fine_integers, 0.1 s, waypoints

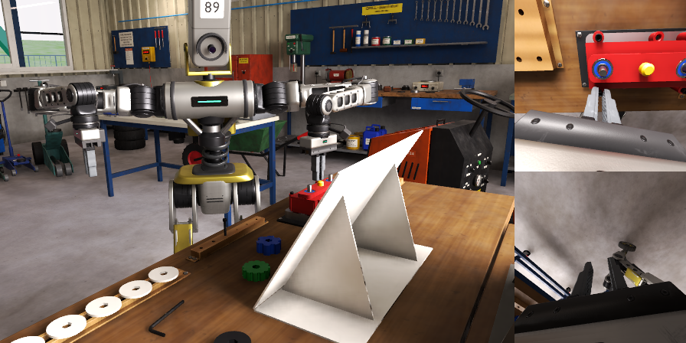R 330 -330 132, 1 0 -100, -89 -45 -1, 28. L 310 312 83, 0 0 -100, 57 -82 0, 9. Base. Camera 1502 28 412, -96 8 -25, 9 100 -2
32973,-32982,13181,-26728,16382,-48,2780,31048,31210,8344,29957,9402,39,868,0,0,0

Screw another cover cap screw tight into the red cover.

33011,-33013,13155,-26807,16258,-37,2780,31034,31217,8206,31390,-643,-10,0,59,-8,-2
